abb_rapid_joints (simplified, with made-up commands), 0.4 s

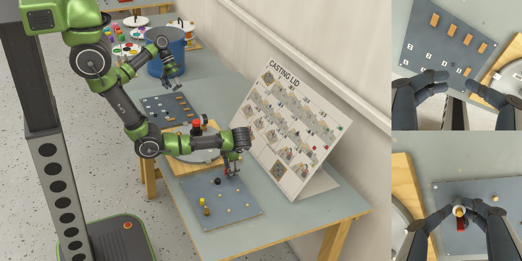R joints 11 17 74 39 -98 81, 560 -247 870, 0 0 -100, 1 -100 0, 15, tips 0 -15 145, 12 18 147, -12 17 146. L joints 21 5 106 42 -105 105, 487 302 972, 0 0 -100, 38 -92 0, 26, tips 0 22 129, 12 -21 131, -12 -21 131. Torso joints 734. Base. Camera -10 -1317 1987, 29 74 -60, 93 -36 1
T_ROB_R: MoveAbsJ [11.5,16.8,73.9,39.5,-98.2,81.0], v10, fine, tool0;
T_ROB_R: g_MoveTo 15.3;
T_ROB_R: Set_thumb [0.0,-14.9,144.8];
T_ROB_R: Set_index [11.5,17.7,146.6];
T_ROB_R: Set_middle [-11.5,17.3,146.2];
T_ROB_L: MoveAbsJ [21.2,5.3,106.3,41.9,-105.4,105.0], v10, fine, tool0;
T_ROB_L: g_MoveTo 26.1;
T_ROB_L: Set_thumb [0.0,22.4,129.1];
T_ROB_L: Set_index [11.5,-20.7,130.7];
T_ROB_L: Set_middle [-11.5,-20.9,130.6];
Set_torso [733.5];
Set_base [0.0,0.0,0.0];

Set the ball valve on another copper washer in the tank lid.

T_ROB_R: MoveAbsJ [10.5,14.8,83.3,40.4,-103.2,86.6], v100, fine, tool0;
T_ROB_R: g_MoveTo 0.3;
T_ROB_R: Set_thumb [0.0,-0.6,138.6];
T_ROB_R: Set_index [11.5,4.8,141.7];
T_ROB_R: Set_middle [-11.5,6.3,142.6];
T_ROB_L: Set_thumb [0.0,21.7,129.0];
T_ROB_L: Set_index [11.5,-20.2,130.6];
T_ROB_L: Set_middle [-11.5,-21.0,130.6];
Set_base [0.0,0.2,0.0];
